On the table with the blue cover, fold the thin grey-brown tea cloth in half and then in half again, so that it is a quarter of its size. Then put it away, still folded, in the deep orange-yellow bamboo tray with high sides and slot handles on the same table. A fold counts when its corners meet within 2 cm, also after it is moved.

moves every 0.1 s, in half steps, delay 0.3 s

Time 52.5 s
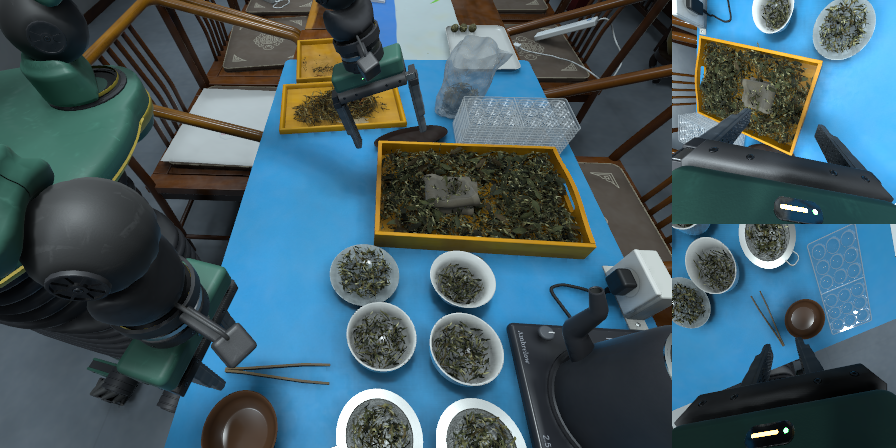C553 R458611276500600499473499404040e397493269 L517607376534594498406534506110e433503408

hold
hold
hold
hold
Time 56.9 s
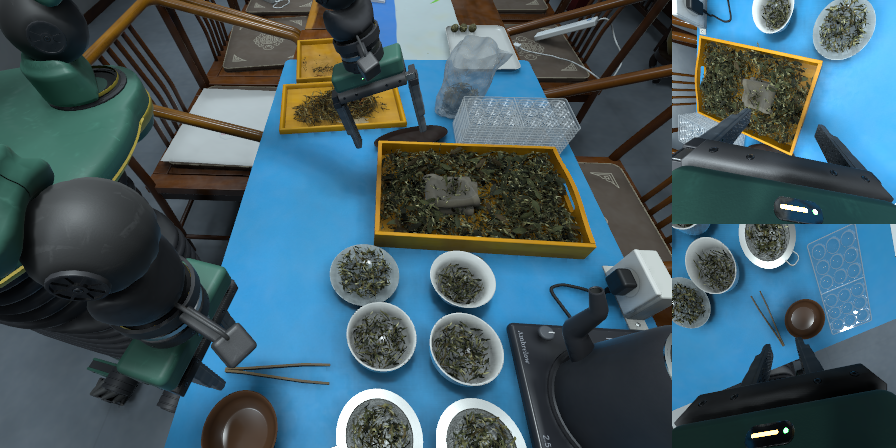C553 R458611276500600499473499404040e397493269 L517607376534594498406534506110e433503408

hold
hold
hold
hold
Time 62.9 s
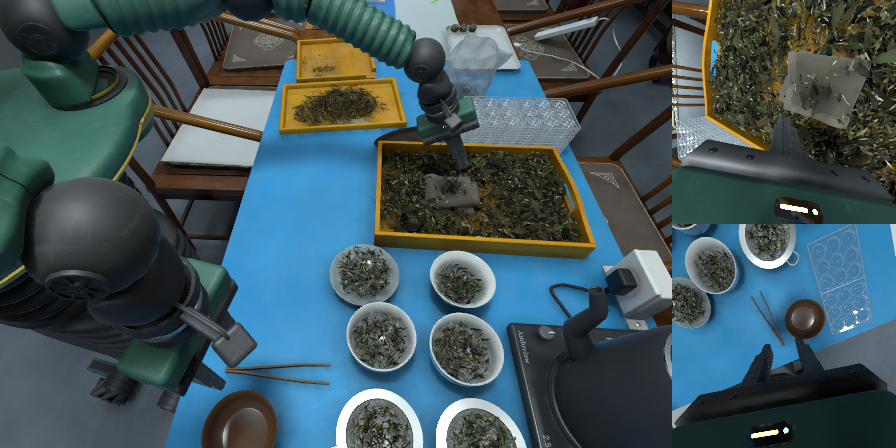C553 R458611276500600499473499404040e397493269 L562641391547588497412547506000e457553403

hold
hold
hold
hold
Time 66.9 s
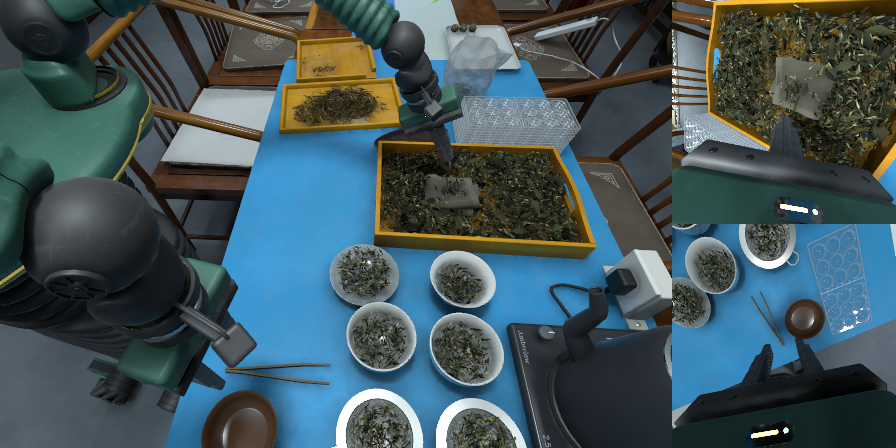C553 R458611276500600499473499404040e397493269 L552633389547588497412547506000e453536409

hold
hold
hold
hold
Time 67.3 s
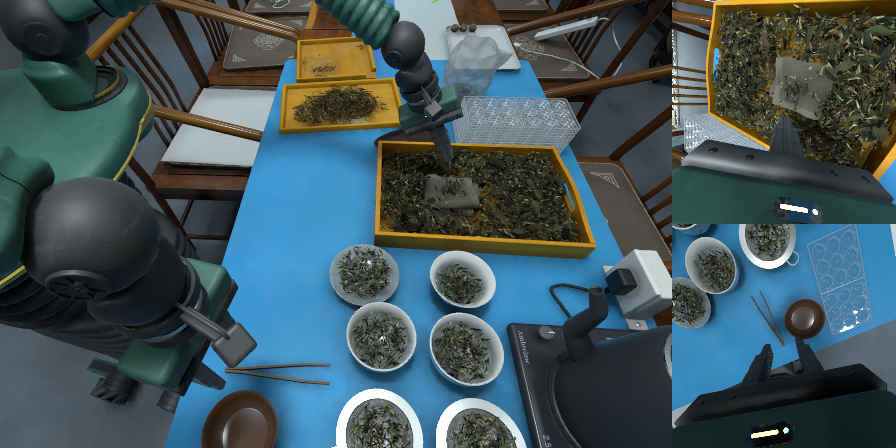C553 R458611276500600499473499404040e397493269 L552633389547588497412547506000e453536409

hold
hold
hold
hold
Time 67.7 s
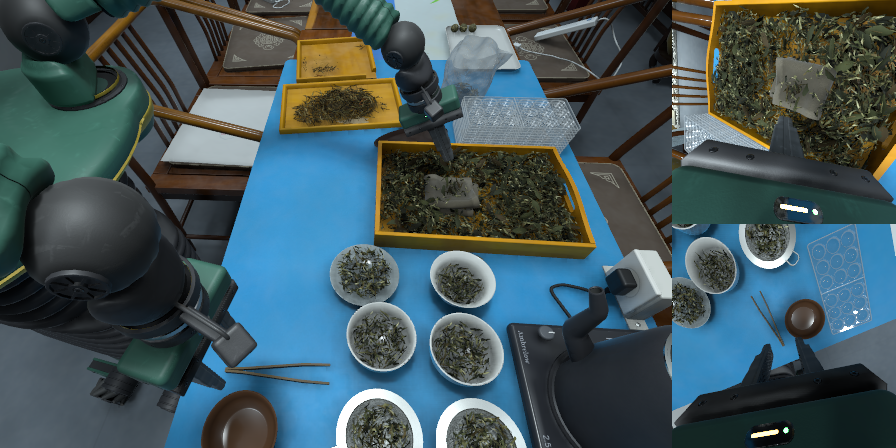C553 R458611276500600499473499404040e397493269 L552633389547588497412547506000e453536409

hold
hold
hold
hold
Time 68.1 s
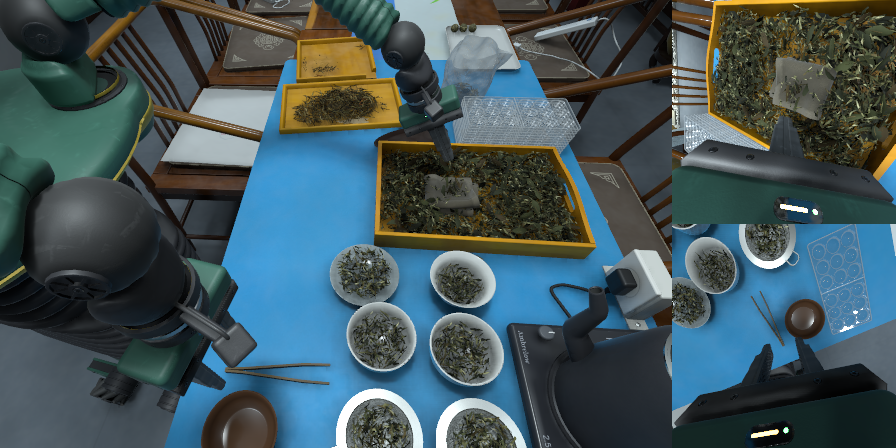C553 R458611276500600499473499404040e397493269 L552633389547588497412547506000e453536409

hold
hold
hold
hold
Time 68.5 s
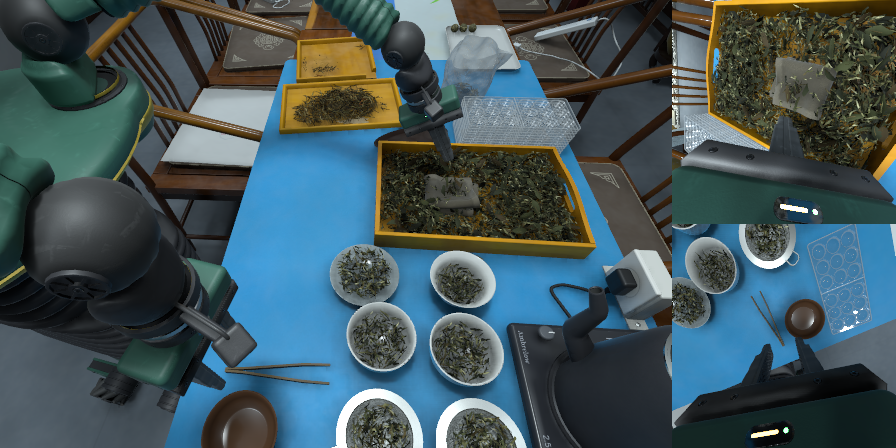C553 R458611276500600499473499404040e397493269 L552633389547588497412547506000e453536409

hold
hold
hold
hold
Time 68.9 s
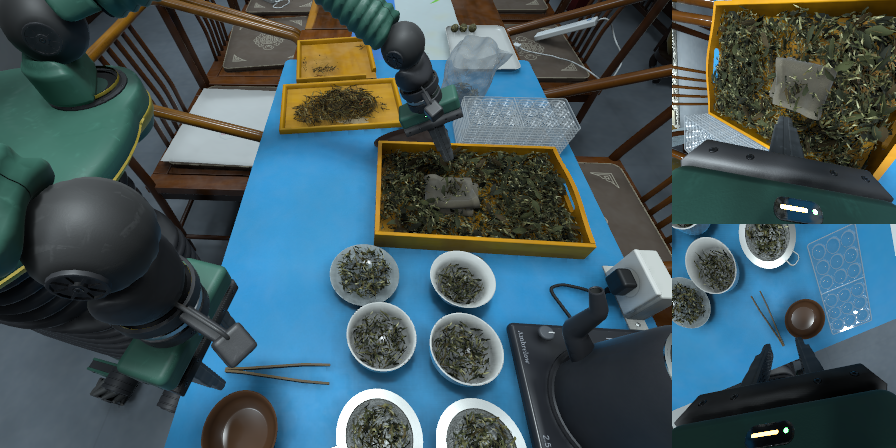C553 R458611276500600499473499404040e397493269 L552633389547588497412547506000e453536409

hold
hold
hold
hold
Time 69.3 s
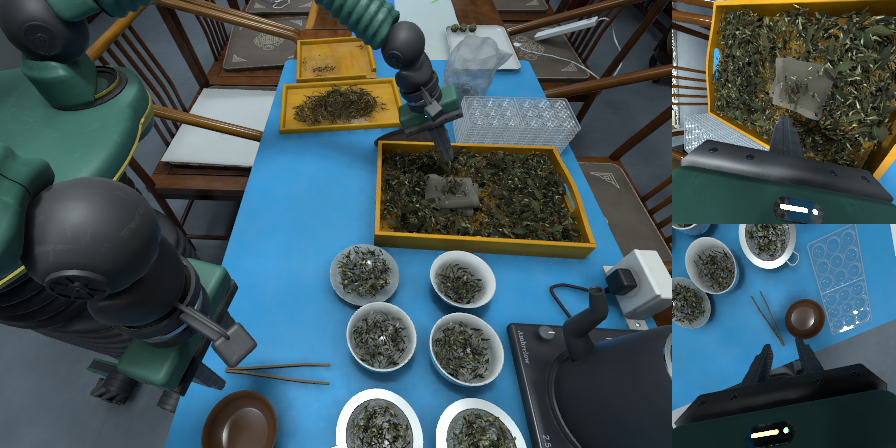C553 R458611276500600499473499404040e397493269 L552633389547588497412547506000e453536409

hold
hold
hold
hold
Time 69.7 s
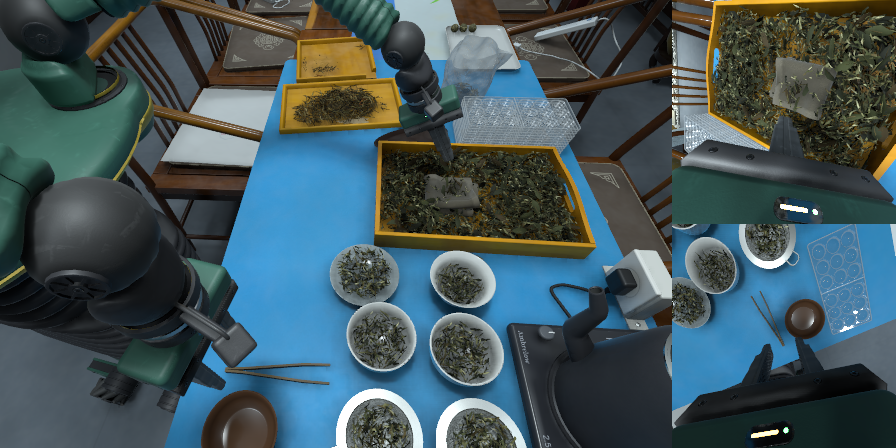C553 R458611276500600499473499404040e397493269 L552633389547588497412547506000e453536409

hold
hold
hold
hold
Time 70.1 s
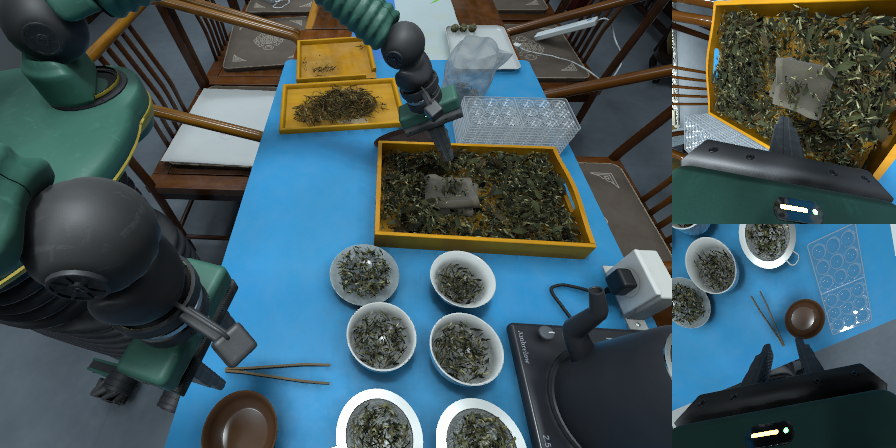C553 R458611276500600499473499404040e397493269 L552633389547588497412547506000e453536409

hold
hold
hold
hold
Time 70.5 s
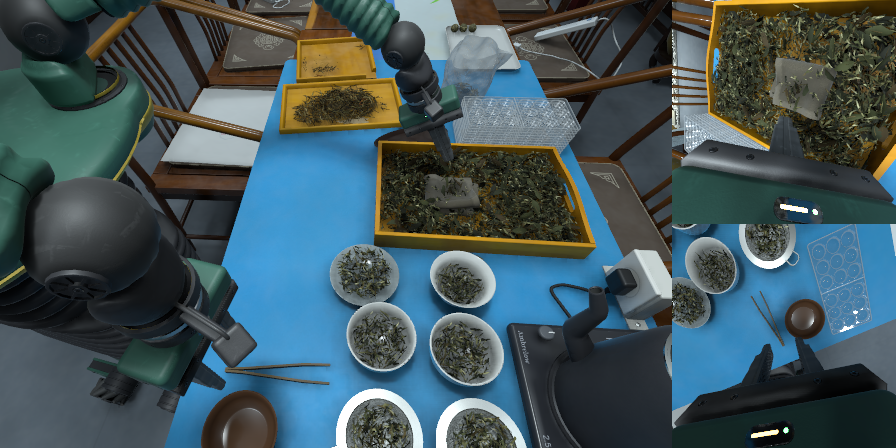C553 R458611276500600499473499404040e397493269 L552633389547588497412547506000e453536409

hold
hold
hold
hold
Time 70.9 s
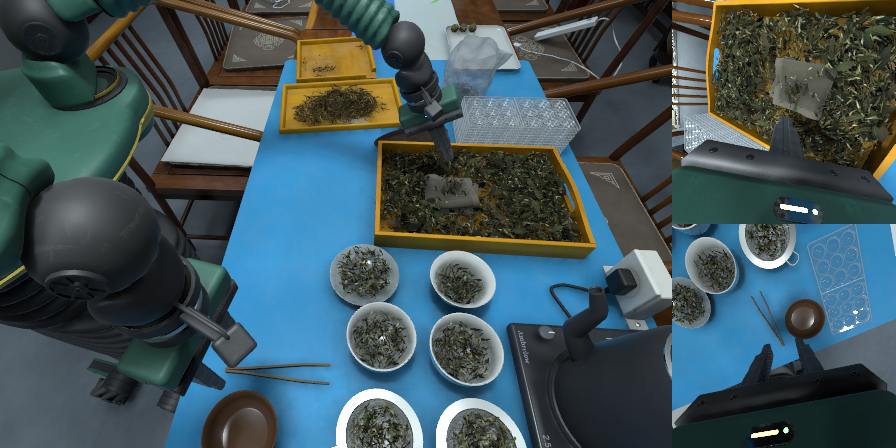C553 R458611276500600499473499404040e397493269 L552633389547588497412547506000e453536409

hold
hold
hold
hold
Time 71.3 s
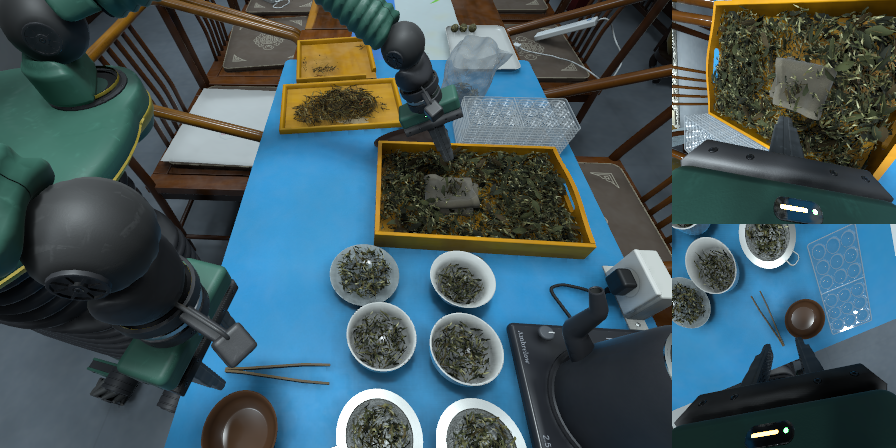C553 R458611276500600499473499404040e397493269 L552633389547588497412547506000e453536409

hold
hold
hold
hold
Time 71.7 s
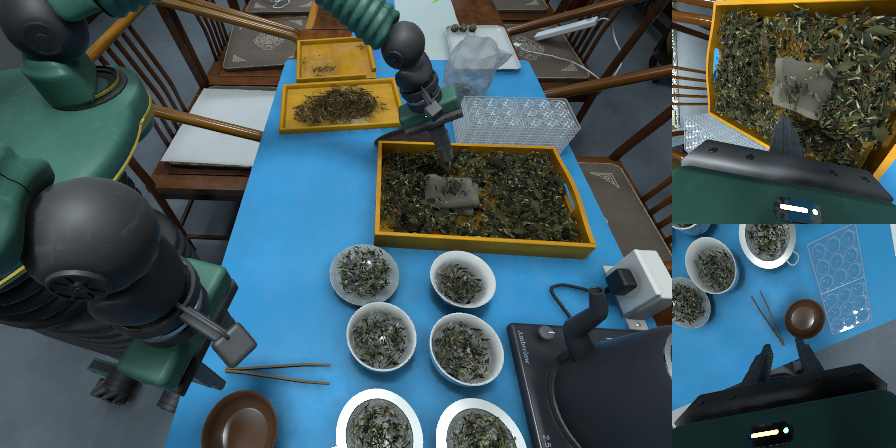C553 R458611276500600499473499404040e397493269 L552633389547588497412547506000e453536409

hold
hold
hold
hold
hold
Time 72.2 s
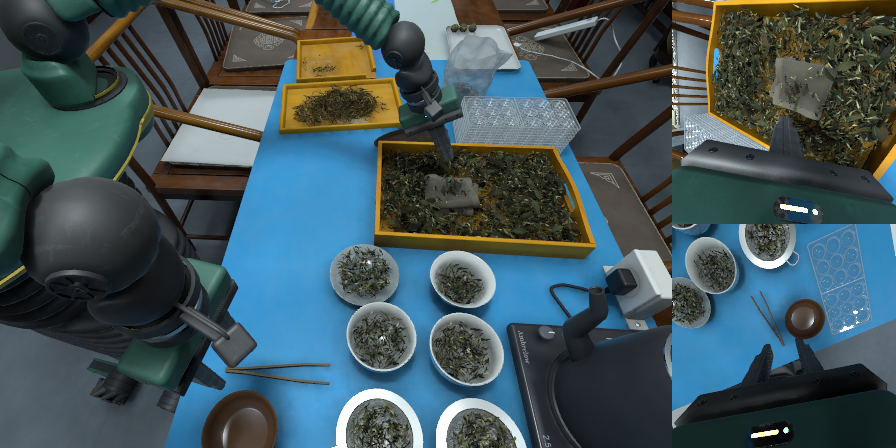C553 R458611276500600499473499404040e397493269 L552633389547588497412547506000e453536409

hold
hold
hold
hold
hold
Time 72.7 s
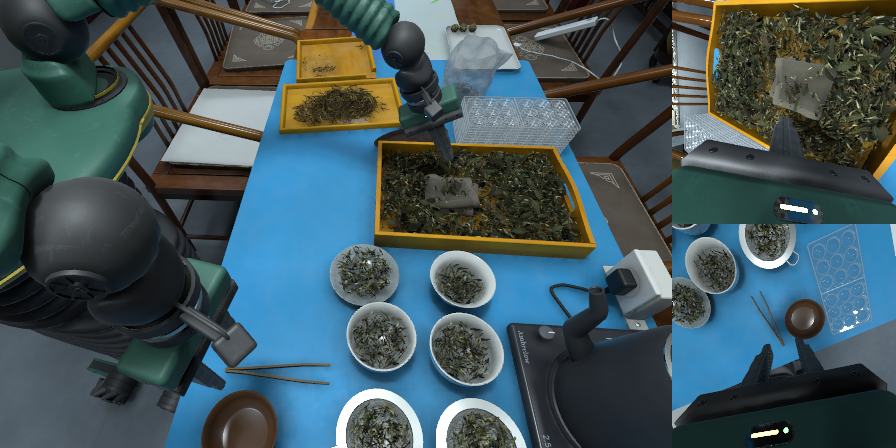C553 R458611276500600499473499404040e397493269 L552633389547588497412547506000e453536409

hold
hold
hold
hold
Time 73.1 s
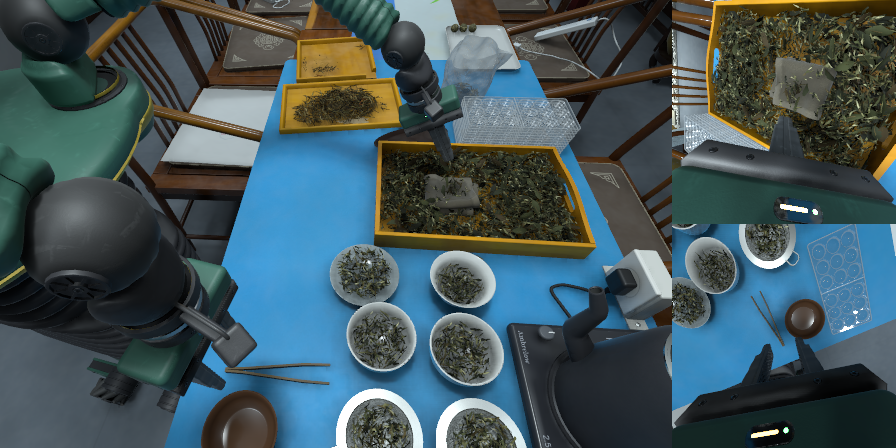C553 R458611276500600499473499404040e397493269 L552633389547588497412547506000e453536409

hold
hold
hold
hold
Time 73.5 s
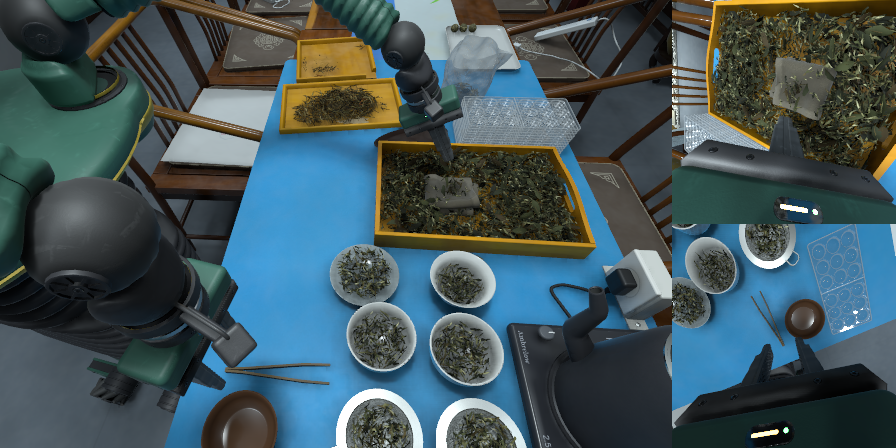C553 R458611276500600499473499404040e397493269 L552633389547588497412547506000e453536409

hold
hold
hold
hold
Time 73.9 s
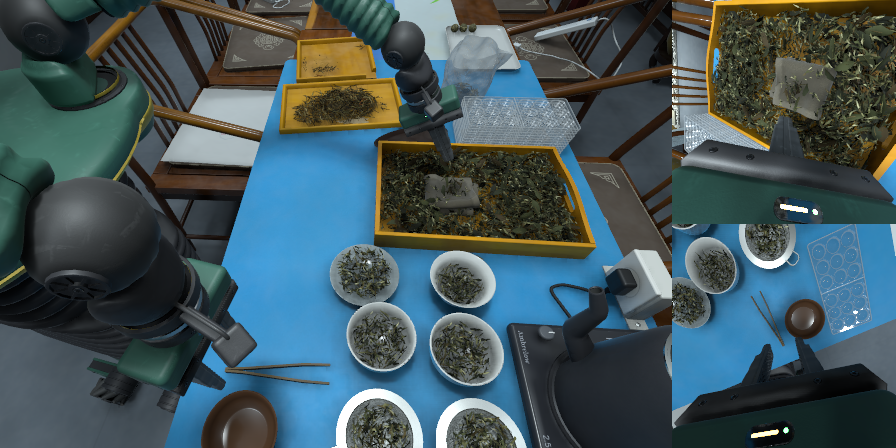C553 R458611276500600499473499404040e397493269 L552633389547588497412547506000e453536409

hold
hold
hold
hold
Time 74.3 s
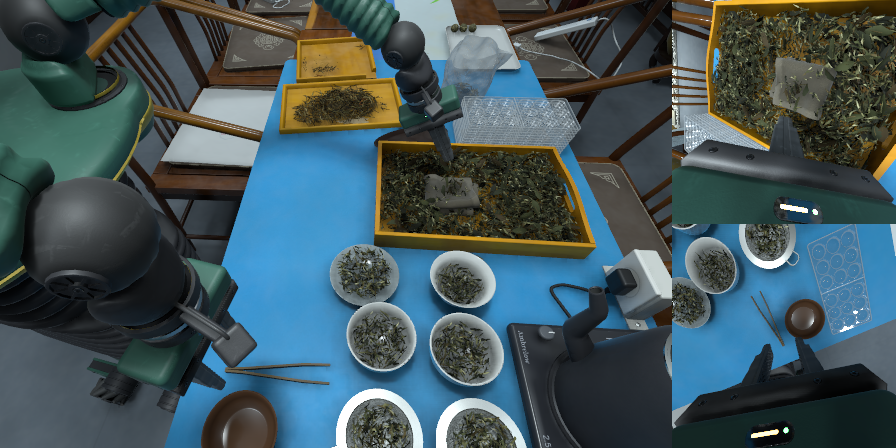C553 R458611276500600499473499404040e397493269 L552633389547588497412547506000e453536409

hold
hold
hold
hold
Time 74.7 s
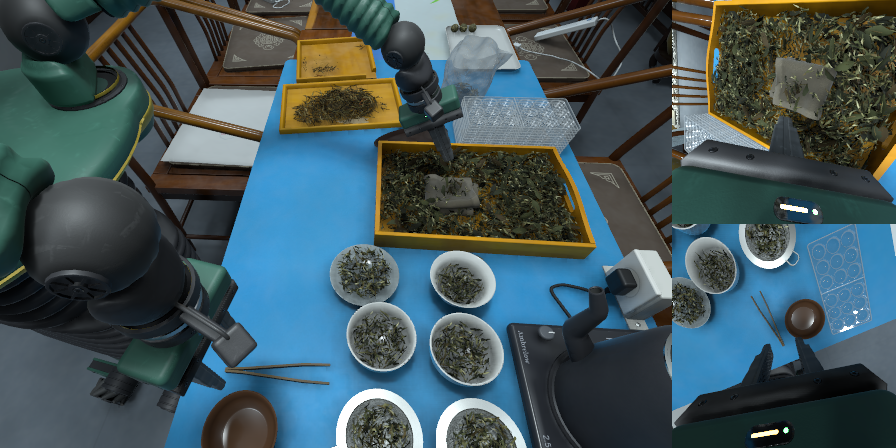C553 R458611276500600499473499404040e397493269 L552633389547588497412547506000e453536409

hold
hold
hold
hold
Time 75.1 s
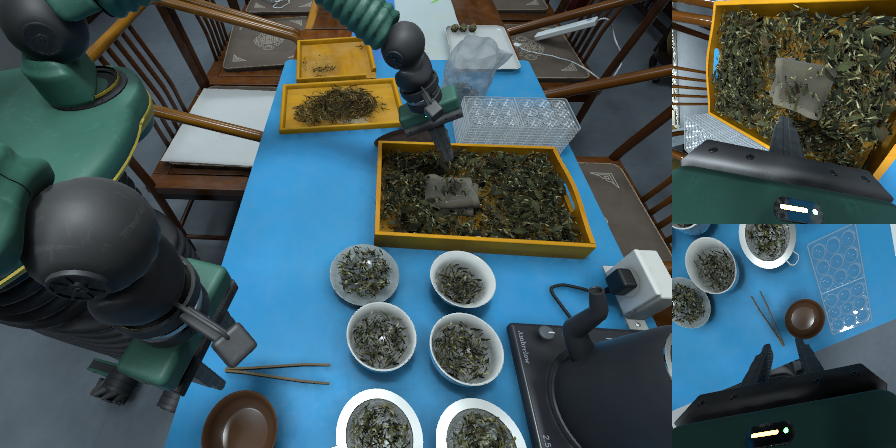C553 R458611276500600499473499404040e397493269 L552633389547588497412547506000e453536409

hold
hold
hold
hold
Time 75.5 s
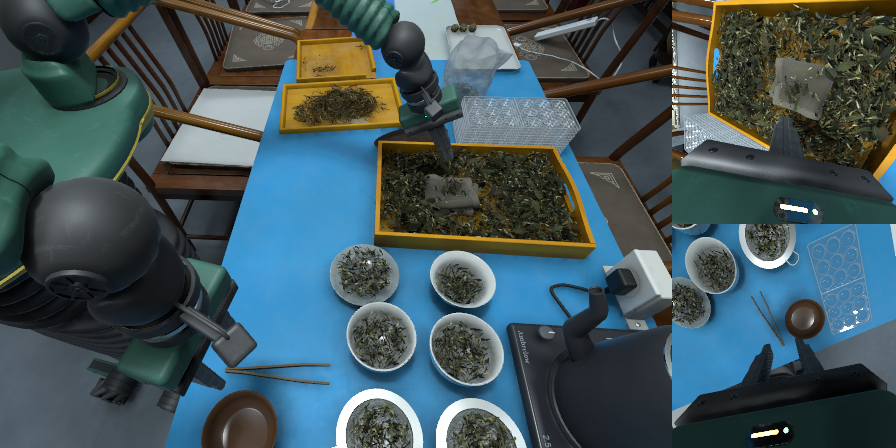C553 R458611276500600499473499404040e397493269 L552633389547588497412547506000e453536409

hold
hold
hold
hold
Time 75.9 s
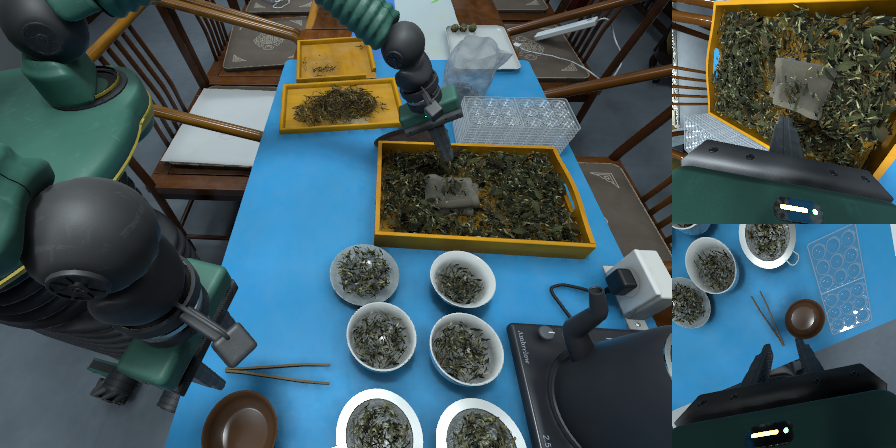C553 R458611276500600499473499404040e397493269 L552633389547588497412547506000e453536409

hold
hold
hold
hold
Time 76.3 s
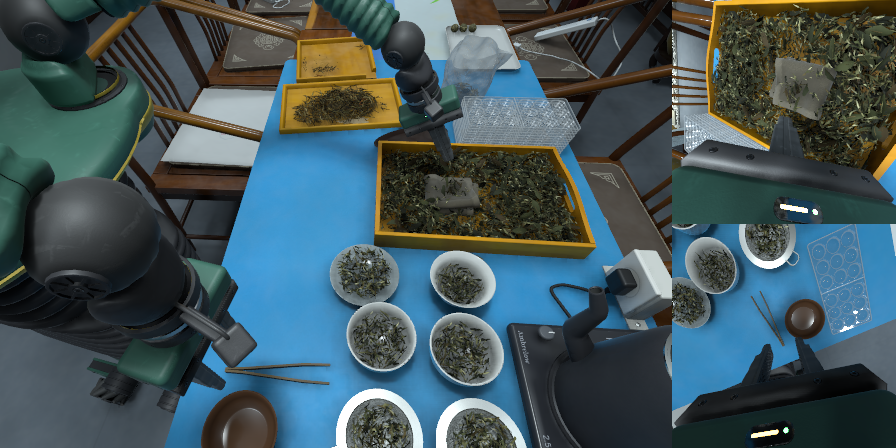C553 R458611276500600499473499404040e397493269 L552633389547588497412547506000e453536409

hold
hold
hold
hold
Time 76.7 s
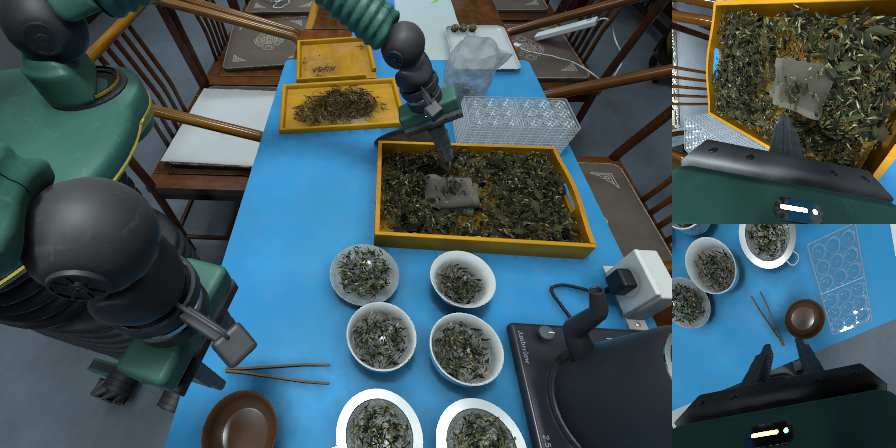C553 R458611276500600499473499404040e397493269 L552633389547588497412547506000e453536409

hold
hold
hold
hold
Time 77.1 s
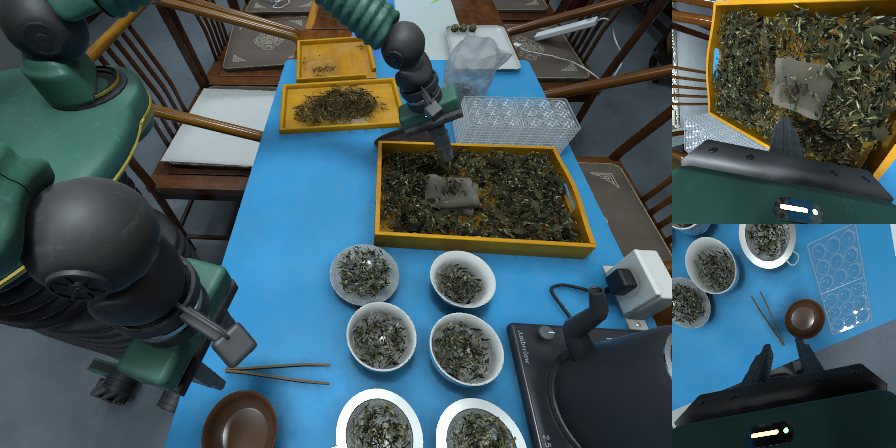C553 R458611276500600499473499404040e397493269 L552633389547588497412547506000e453536409

hold
hold
hold
hold
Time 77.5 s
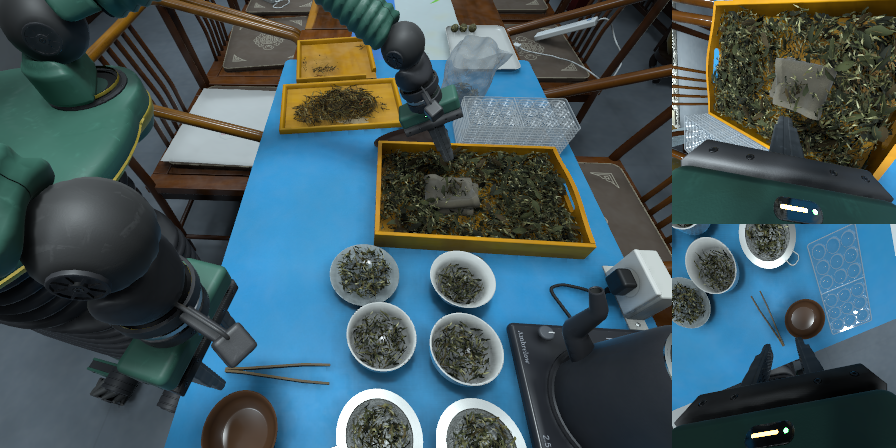C553 R458611276500600499473499404040e397493269 L552633389547588497412547506000e453536409

hold
hold
hold
hold
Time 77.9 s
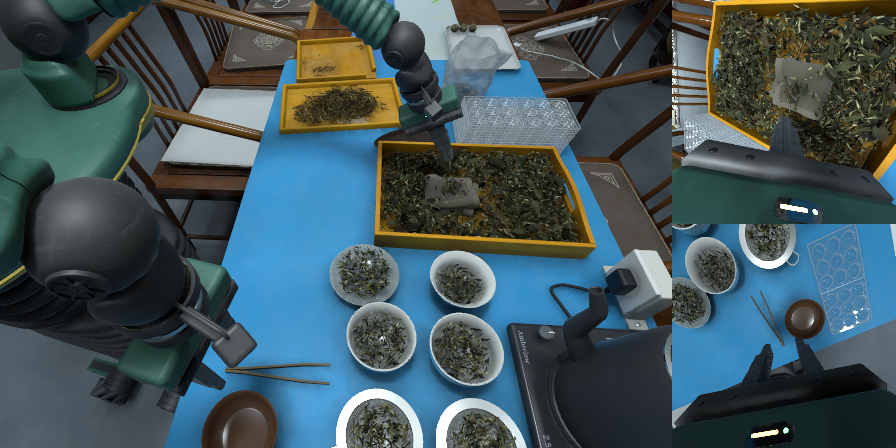C553 R458611276500600499473499404040e397493269 L552633389547588497412547506000e453536409

hold
hold
hold
hold
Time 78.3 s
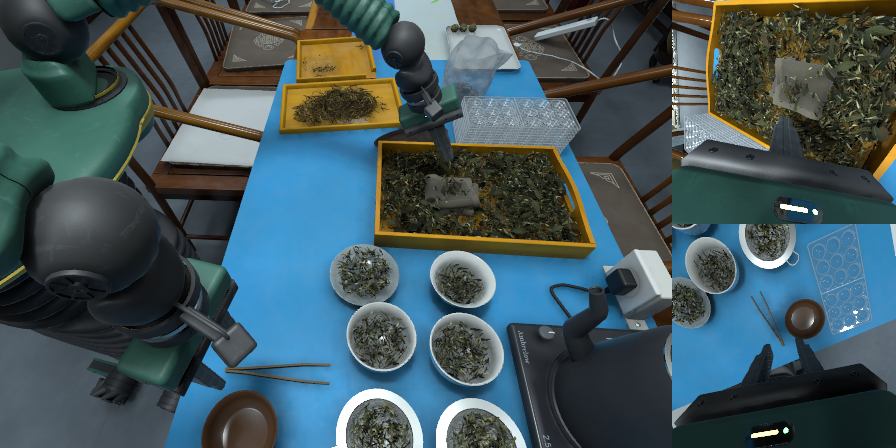C553 R458611276500600499473499404040e397493269 L552633389547588497412547506000e453536409

hold
hold
hold
hold
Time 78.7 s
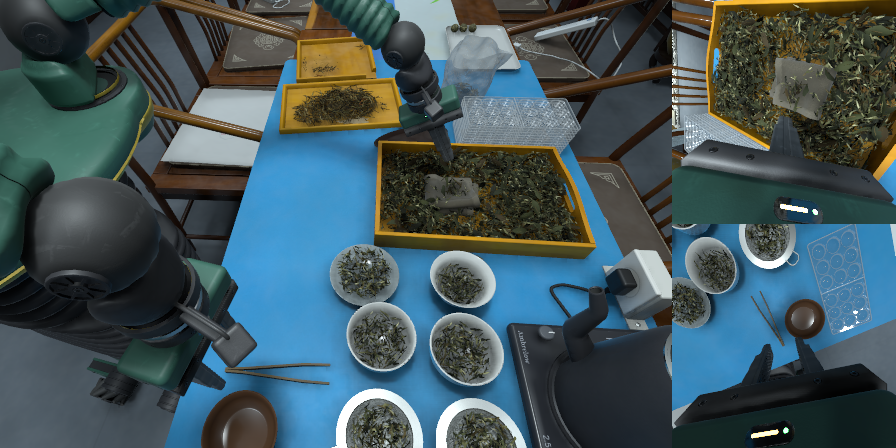C553 R458611276500600499473499404040e397493269 L552633389547588497412547506000e453536409

hold
hold
hold
hold
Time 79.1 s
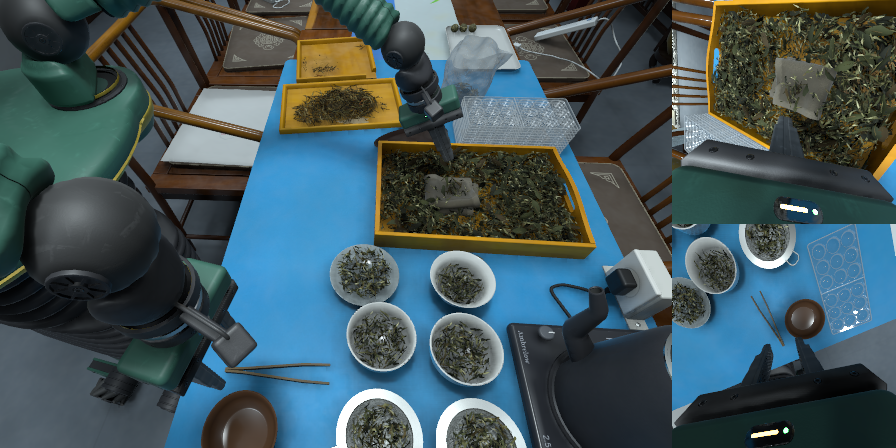C553 R458611276500600499473499404040e397493269 L552633389547588497412547506000e453536409

hold
hold
hold
hold
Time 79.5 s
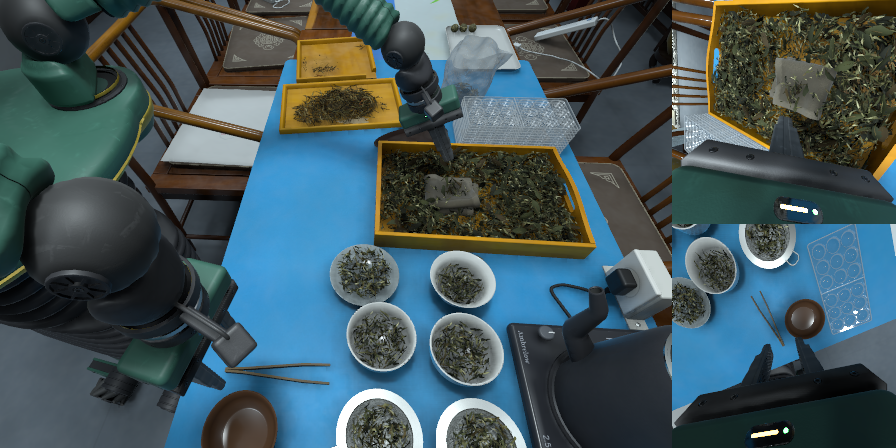C553 R458611276500600499473499404040e397493269 L552633389547588497412547506000e453536409

hold
hold
hold
hold
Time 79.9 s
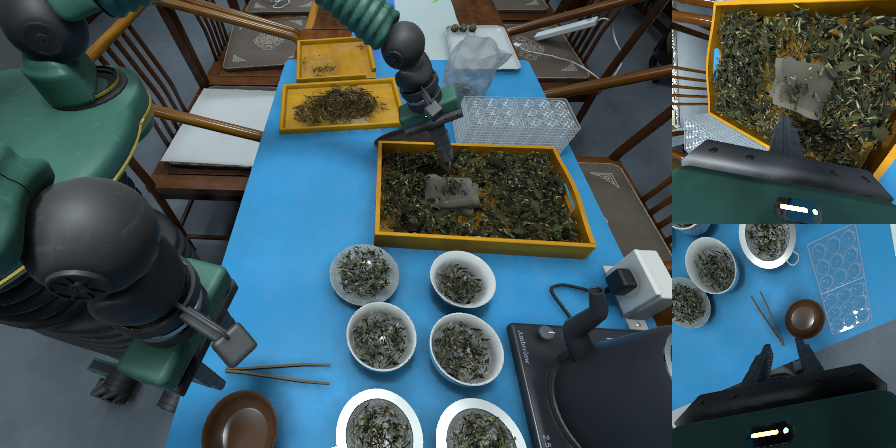C553 R458611276500600499473499404040e397493269 L552633389547588497412547506000e453536409

hold
hold
hold
hold
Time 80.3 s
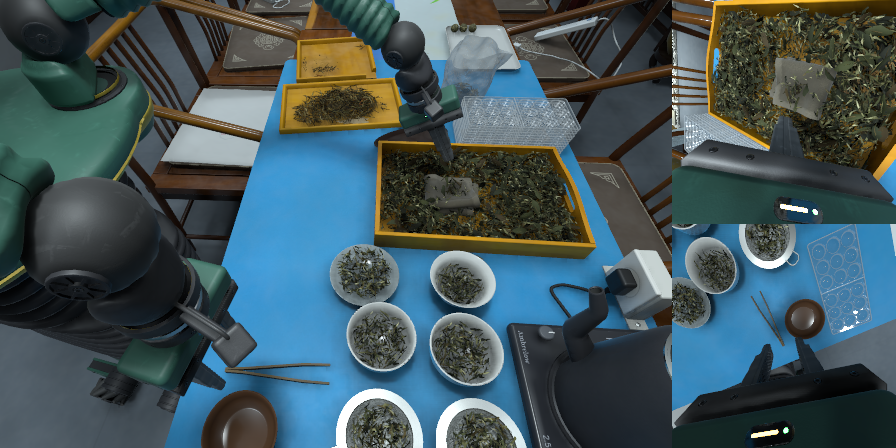C553 R458611276500600499473499404040e397493269 L552633389547588497412547506000e453536409

hold
hold
hold
L514500489500500492500
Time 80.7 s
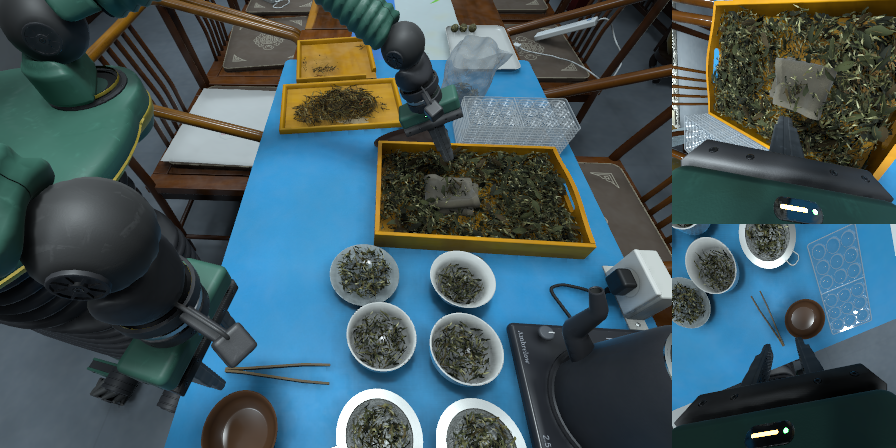C553 R458611276500600499473499404040e397493269 L552633389547588497412547506000e453536409

L535506478499500485500
L553514469
L562520465
L555530468500500498500
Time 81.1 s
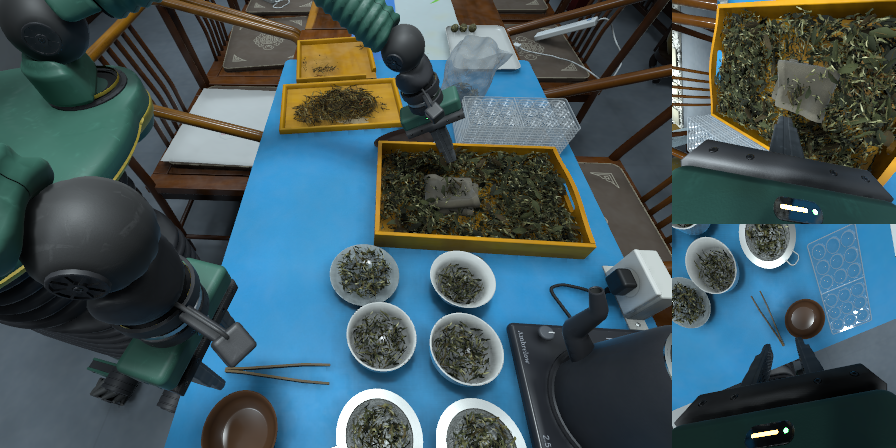C553 R458611276500600499473499404040e397493269 L556634387551586496414551506000e454538407

L543534476
L525534485
L512534492
L507526497
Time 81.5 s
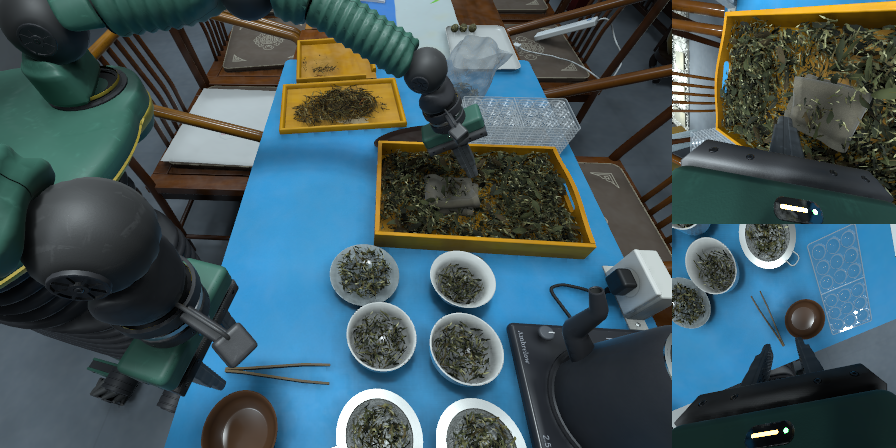C553 R458611276500600499473499404040e397493269 L567640381552585496415552506000e459555397

L504520499
L502514498
L498510500e494548458
L494506499e495528473
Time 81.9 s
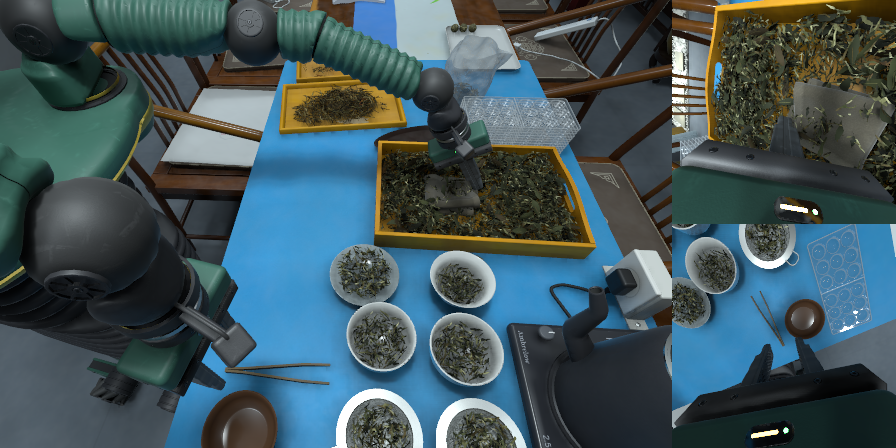C553 R458611276500600499473499404040e397493269 L570647380552585496415552506000e459567389

L494500501e498512489
hold
hold
hold
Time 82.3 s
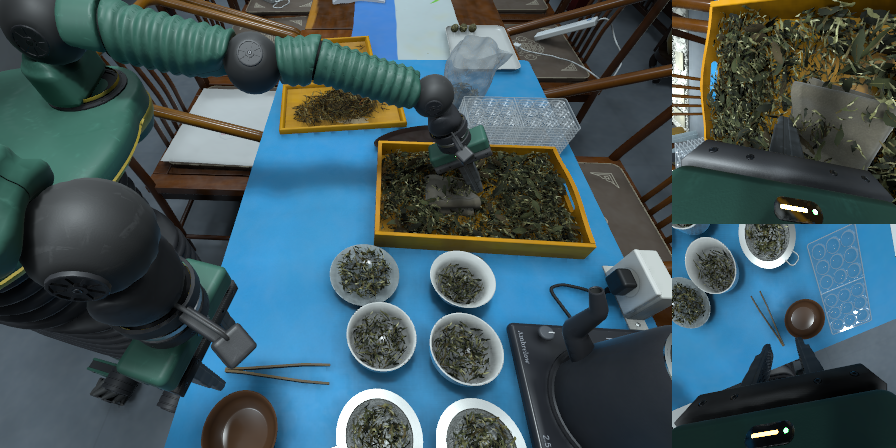C553 R458611275500600499473499404040e397493269 L570649380552585496415553506000e458574384

hold
hold
hold
hold
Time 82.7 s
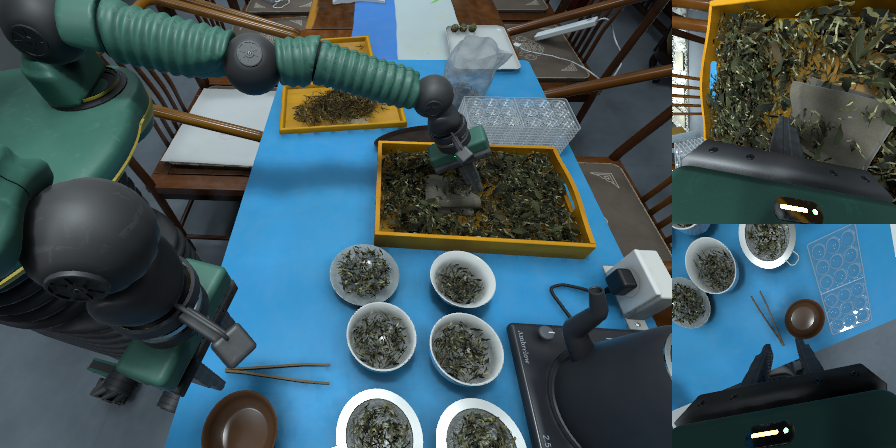C553 R458611275500600499473499404040e397493269 L570649380552585496415553506000e458574383

hold
hold
hold
hold
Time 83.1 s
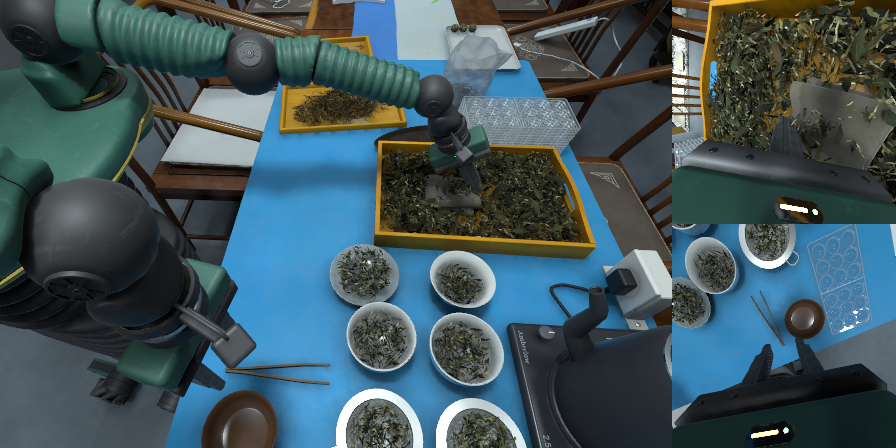C553 R458611275500600499473499404040e397493269 L570649380552585496415553506000e458574383

hold
hold
hold
hold
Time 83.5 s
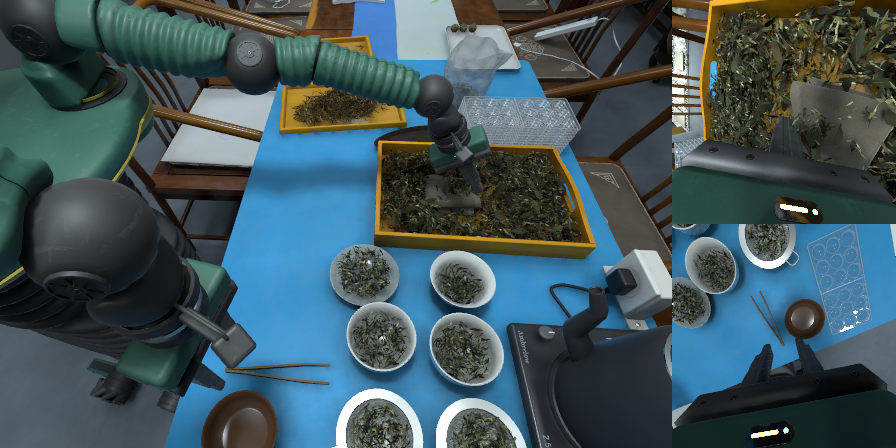C553 R458611275500600499473499404040e397493269 L570649380552585496415553506000e458574384

L495498503
L495498507e501490515
L494496511e502486523
L491496515e504486521
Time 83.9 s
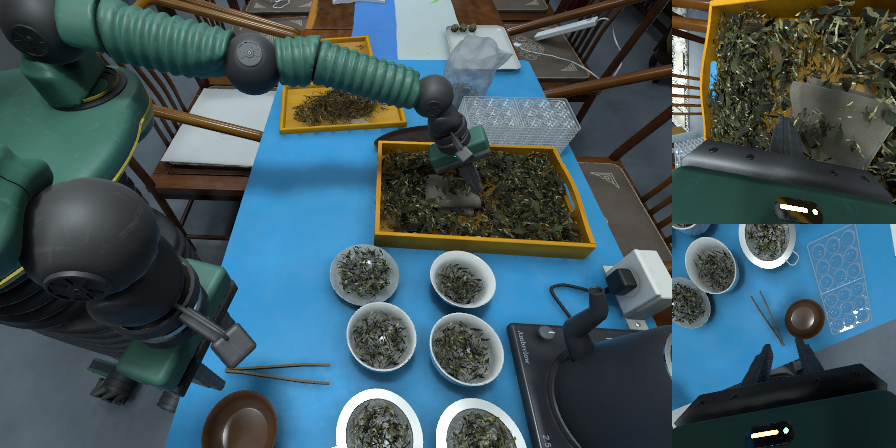C553 R458611275500600499473499404040e397493269 L570649380553585496415553506000e458574384

L494496511e499490516
L494496509
L493496505
L495492503
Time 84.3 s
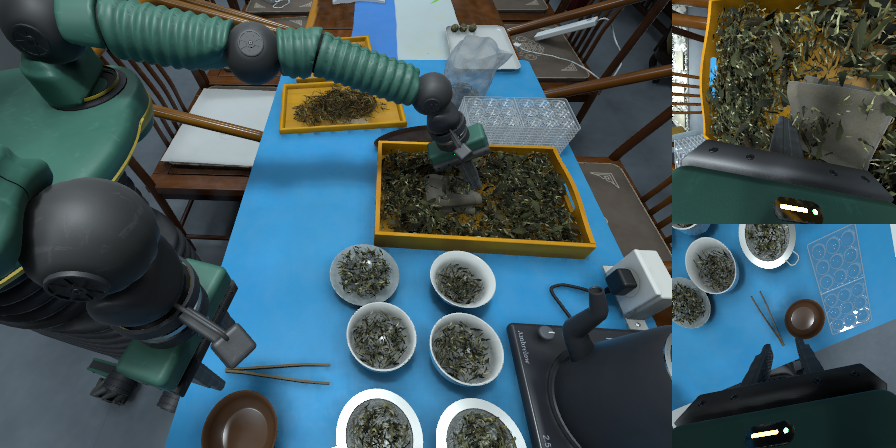C553 R458611276500600499473499404040e397493269 L570649382553585496415553506000e458570388

L498486500
L498476498
L494458499
L487446502
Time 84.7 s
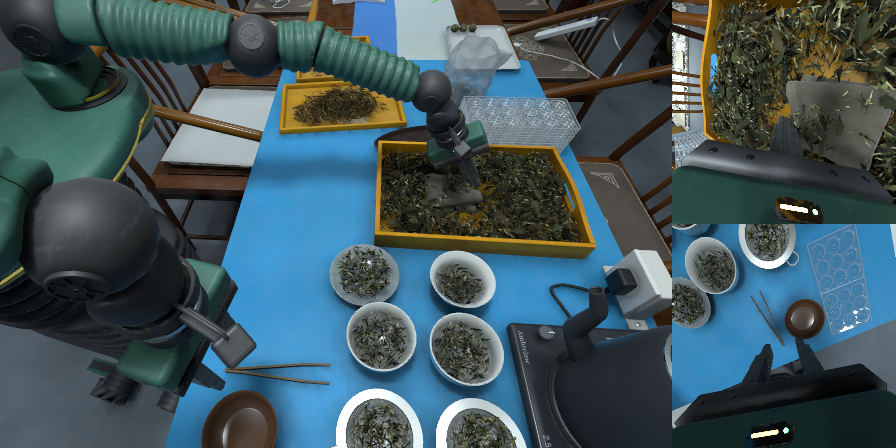C553 R458611276500600499473499404040e397493269 L570648383552585496415553506000e459570389

L470444508
L451450513
L435456520
L423462522
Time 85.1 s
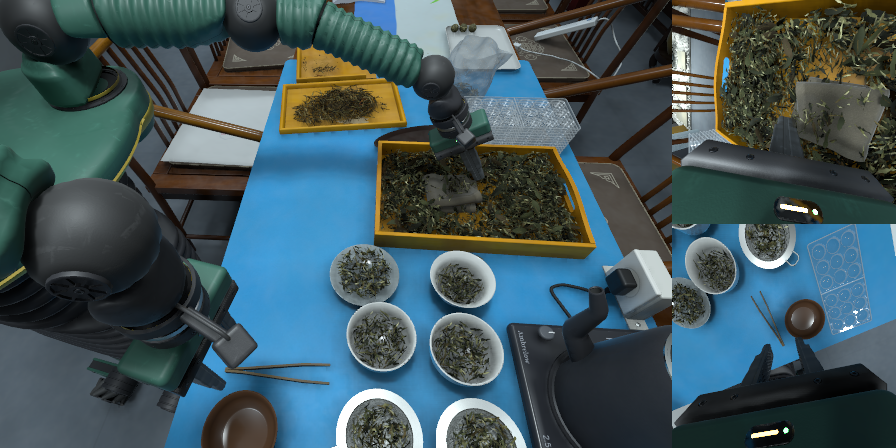C553 R458611276500600499473499404040e397493269 L568639384553585496415553506000e459555397

L431474519
L459486511e484468521
hold
hold
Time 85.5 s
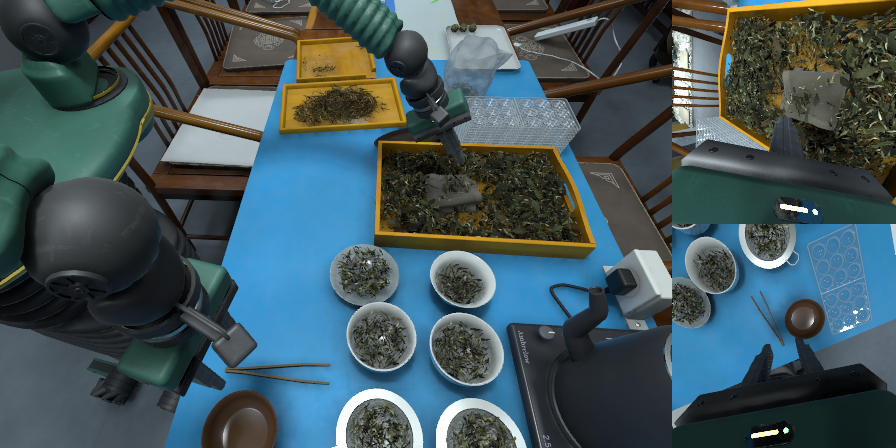C553 R458611276500600499473499404040e397494269 L555632389553585496416553506000e453533407

hold
hold
hold
hold
